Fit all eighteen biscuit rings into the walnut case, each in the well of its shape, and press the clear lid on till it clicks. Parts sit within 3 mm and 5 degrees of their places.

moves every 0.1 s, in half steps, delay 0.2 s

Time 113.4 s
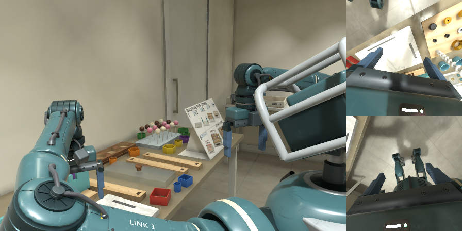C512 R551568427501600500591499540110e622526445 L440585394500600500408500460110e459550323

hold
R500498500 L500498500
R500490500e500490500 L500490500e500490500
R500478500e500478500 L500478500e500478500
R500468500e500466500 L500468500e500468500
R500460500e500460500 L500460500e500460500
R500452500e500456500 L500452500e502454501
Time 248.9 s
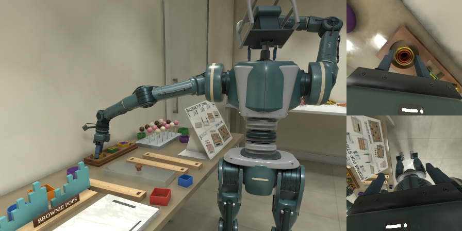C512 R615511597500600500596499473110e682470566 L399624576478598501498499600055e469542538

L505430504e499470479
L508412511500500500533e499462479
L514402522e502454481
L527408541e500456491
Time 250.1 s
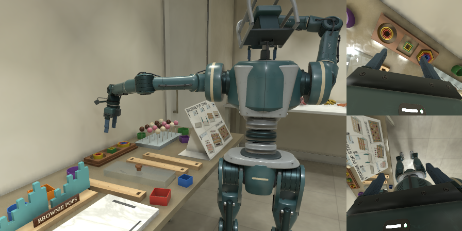C512 R615511597501600500596499473110e682470566 L414594594483598505521499598088e469528534

L541500526499538493500
L542500524498538495500
L542500524498540495500
L543500522496540494500
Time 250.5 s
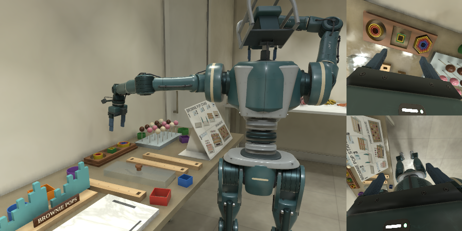C512 R615511597500600500596500473110e682470566 L422594600488599507547499589088e469529534

L544500519495538496500
L547500518495538496500
L546500515497538496500e499502502
L547500513497538496500e499506502
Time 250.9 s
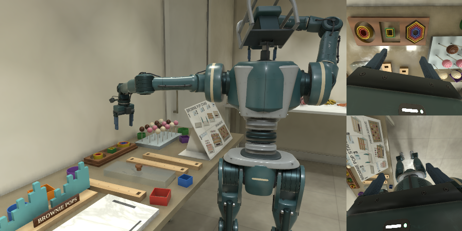C512 R615511597500600500596499473110e682470566 L431594605493600508570499572088e469528535

L548500511495538496500e500506500
L550500510495540496500
L551500509495540497500
L550500506495538497500
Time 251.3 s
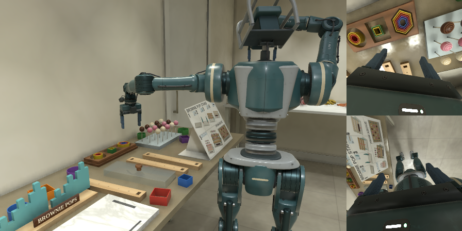C512 R615511597500600500596499473110e682470566 L441594607498600506586499550088e469528535

L551500504495538497500
L547500503496534498500
L541500502496528498500
L530500501496522498500
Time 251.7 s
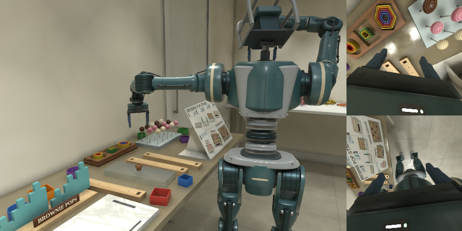C512 R615511597501600500596499473110e682470566 L450594609500600503596499527088e469527536

L522500501498516499500
L512500499498508499500
hold
L502500501500500500500
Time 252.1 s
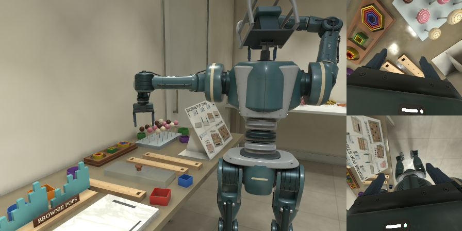C512 R615511597501600500596499473110e682470566 L458594609501600500600499508088e469526536

hold
L500500500
B504500498
B516499492
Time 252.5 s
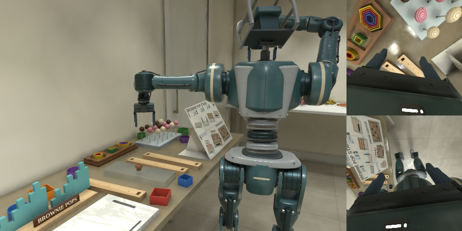C512 R615511597501600500596499473110e682470566 L459594609501600500600499506088e469526536

B533497483
B547495476
B553494472
B552494473
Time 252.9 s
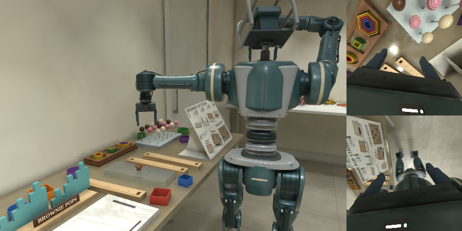C512 R617510599501600500596499472110e684470569 L461594614501600500600499505088e471526545

B543495478
B527497486
hold
hold
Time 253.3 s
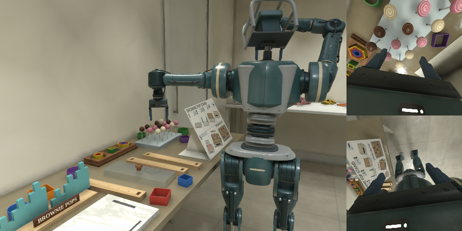C512 R633511620500600500593500464110e696470582 L478594647501600499600499496088e481526574

hold
hold
hold
hold
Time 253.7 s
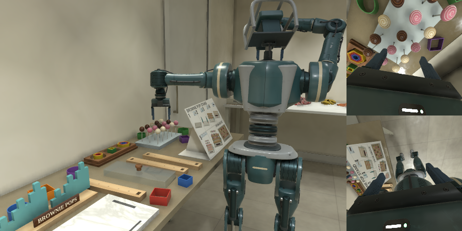C512 R634510621501600500593500463110e697470583 L480594650501600500600499495088e482526577

hold
hold
hold
L503488504
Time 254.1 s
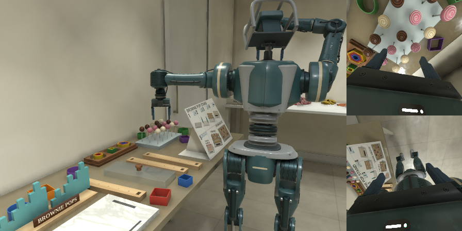C512 R634511622500600500593499463110e697470583 L480594650501600500600499495088e482526577

L508478511
L524476533
L542484557
L555492577
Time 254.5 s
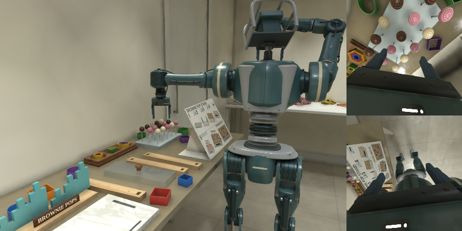C512 R634511622500600500593499463110e697470583 L481591651501600500600499495088e482526577

L560498584e501510587
L562500584502500501500e506512589
L562498584e511514589
L560500584
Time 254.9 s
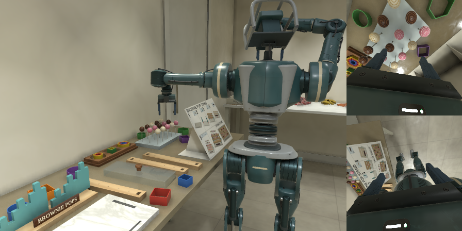C512 R634511622500600500593499463110e697470583 L491589665501600499600499495088e482526592

L562500584
L560508584501500503500
L559518581
L551544570
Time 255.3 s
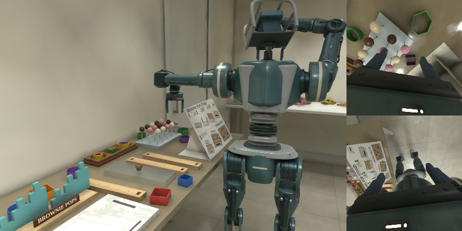C512 R634511622501600500593499463110e697470583 L502589681501600500600499495088e485529610

L540568556
L525586536
L515592520
L506586507
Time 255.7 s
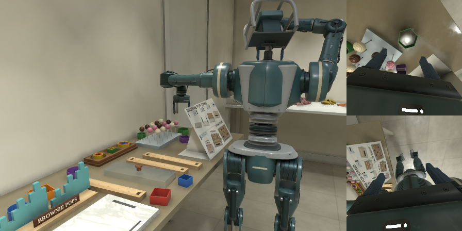C512 R634511622500600500593499463110e697470583 L514598698500600500600500495088e492531627

L501570503
L498548499
L500530500
L498514499
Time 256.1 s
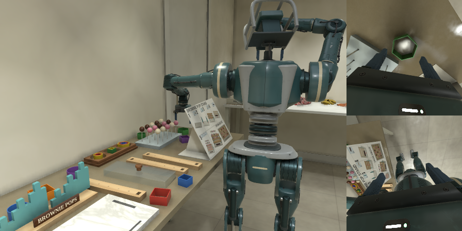C512 R634511622500600500593499463110e697470583 L516615700500600500600500496088e496536633

hold
hold
hold
L500500500
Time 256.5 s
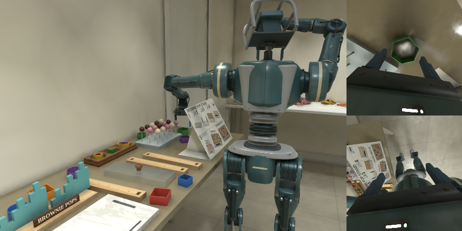C512 R634511622500600500593500463110e697470583 L516619700500600500600500496088e497537633

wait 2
L502510501500502500500
L504520502
L502526501
L500526500
L500520500
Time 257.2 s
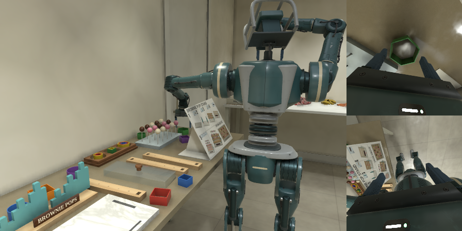C512 R634511622500600500593499463110e697470583 L516622701500600500600500495088e498537634

L500514500
hold
L500502500
hold
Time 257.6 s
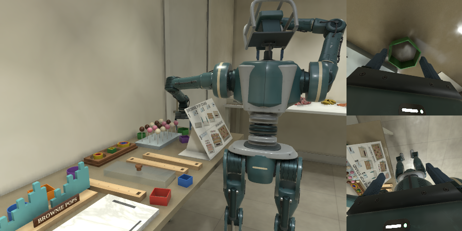C512 R634511622500600500593499463110e697470583 L516626701500600500600500495088e499539635

L500500500500500500485
L500500500
hold
hold
hold
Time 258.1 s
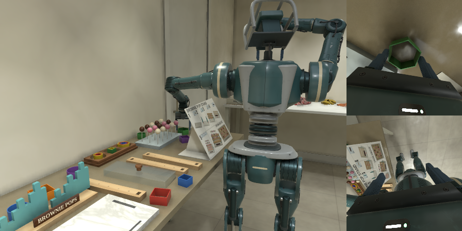C512 R634511622500600500593499463110e697470583 L516626701500600500600500495077e499539635

L500500500500500500496
L500492500
L500478500
L500456500
L500432500
L498410499
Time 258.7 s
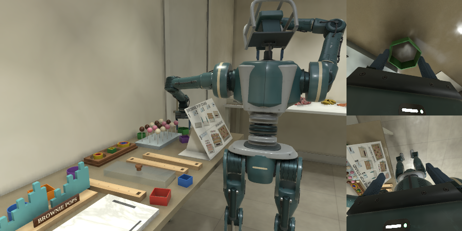C512 R634511622500600500593499463110e697470583 L516624701500600500600500495076e498538635

L495398496
L491394491500502500500
L484394488500504500500
L474400479500508500500
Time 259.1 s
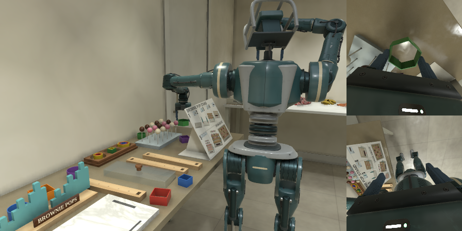C512 R634511622500600500593499463110e697470583 L516607700500600500600500495076e495534630

L461410466498512499500
L445432452498518499500
L429462440500522500500
Re500500500 L419488433500524500500e470498424
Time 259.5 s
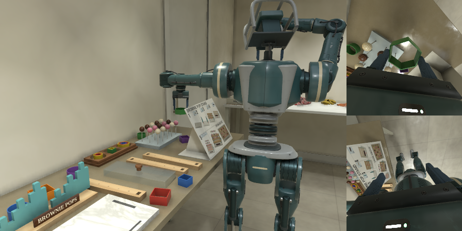C512 R634511622500600500593499463110e697470583 L511586696500600501599500489076e490530623

L416500429498524499500
L418502430498524499500
L416502429499526502500
L416500429500526500500
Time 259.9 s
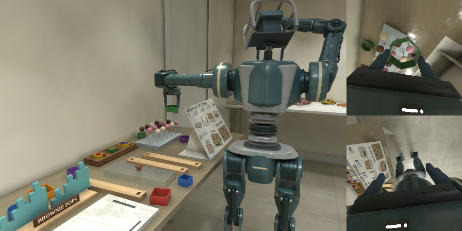C512 R634511622500600500593499463110e697470583 L495581682501600501596500473076e484529608

L416500429500526500500e491502430
L416500429500524500500e495504436
L418502430499524502500e499500442
L416502429499526502500e501498443
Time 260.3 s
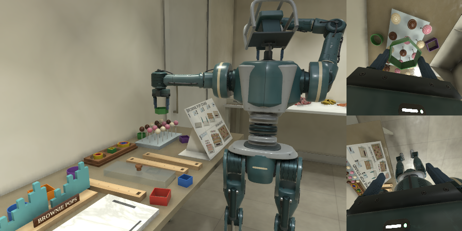C512 R634511622500600500593500463110e697470583 L478581668501600501590500455076e482528592

L416500429500526500500e503498453
L416500429500526500500e503500455
L416500429500526500500e504500464
L415500431500526500500e504504469
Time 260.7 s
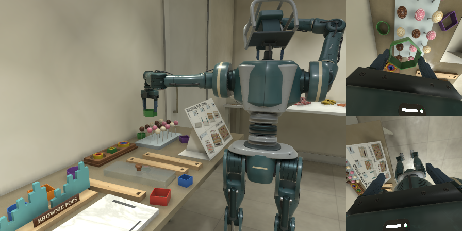C512 R634511622500600500593500463110e697470583 L460581653500600501580501440076e482528580

L418500430500526500500
L420506431500526500500
L420516431499524502500
L426538441499522502500
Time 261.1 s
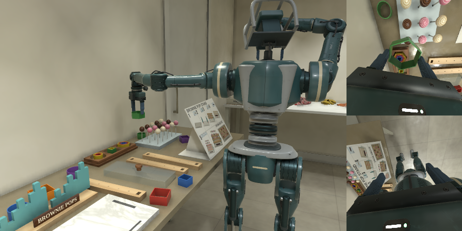C512 R634511622500600500593499463110e697470583 L445581640500600501569501428076e483529574

L441564452499518502500e498528508
L458586467500514500500e502540510
L473598478500510500500e503542512
L484592488e500538518
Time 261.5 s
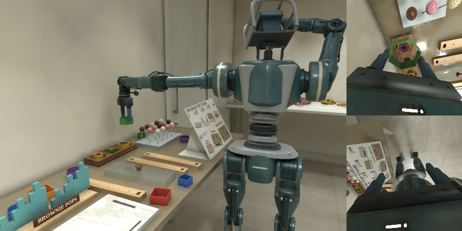C512 R634511622500600500593500463110e697470583 L428589625500600501556501417076e483531574

L492580494499502502500
L496560498
L498540499502502501500
L500522500
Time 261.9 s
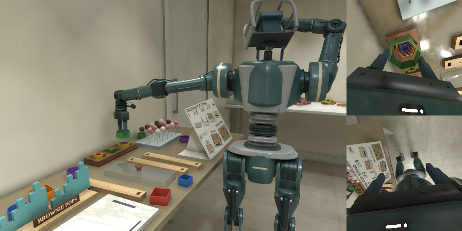C512 R634511622500600500593500463110e697470583 L424606622501600501552501415076e483539577

L500508500500500500500
L501502498
hold
hold
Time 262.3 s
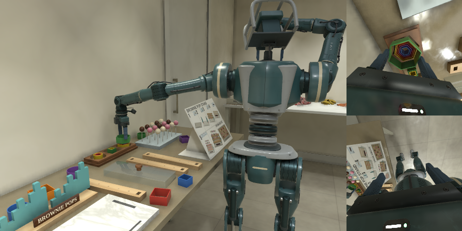C512 R634511622500600500593500463110e697470583 L424614622500600502551501414076e483542578

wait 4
L498500499
hold
hold
hold
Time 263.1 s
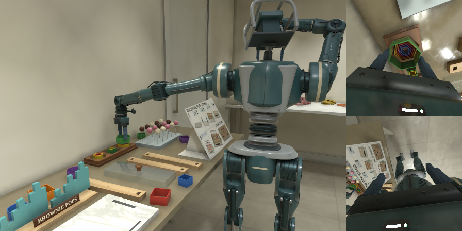C512 R634511622500600500593499463110e697470583 L424614622500600501552501414076e483541578

L501502498
L501504494
L501506494502498501500
L500508496
L501510498
L500512500
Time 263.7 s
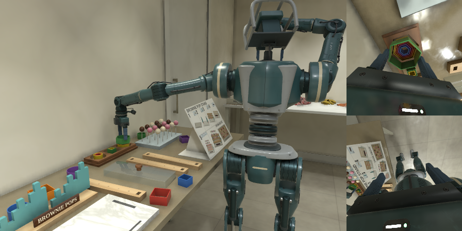C512 R634511622500600500593499463110e697470583 L424614621500600502552502414076e483542577

L501512503
L501512503
L500510500
L500510500
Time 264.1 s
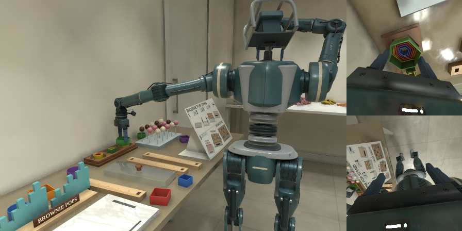C512 R634511622500600500593499463110e697470583 L424617621500600502552502415076e483543577

L500512500
L500512500
L500510500
L500510500
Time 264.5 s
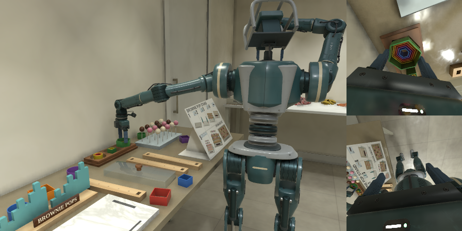C512 R634511622500600500593499463110e697470583 L424619621500600502552502415076e483544578

L500512500
L499512502
L499510502
L500510500
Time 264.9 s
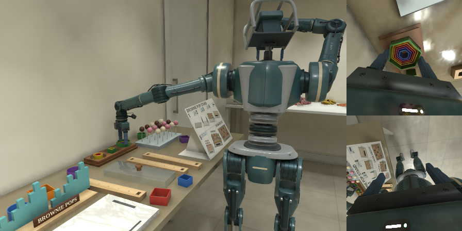C512 R634511622500600500593499463110e697470583 L424622621500600502552502415076e483545579

L500510500
L502508501
hold
L500504500
